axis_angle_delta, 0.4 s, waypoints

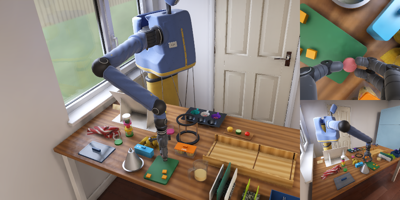R 702 -547 39, 3 -1 -100, -89 46 -3, 26, tips 0 -27 159, 15 21 161, -15 21 161. Base. Camera 1797 -1179 1132, -78 41 -47, 51 85 -10

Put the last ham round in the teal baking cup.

position: -4.2 7.0 13.2; rotation: -0.36 -0.92 0.18 15.4; gripper: 1.1; thumb: 0.0 0.3 -0.1; index: 0.0 -0.3 -0.1; middle: 0.0 -0.3 -0.1
base: 0.0 0.0 0.0
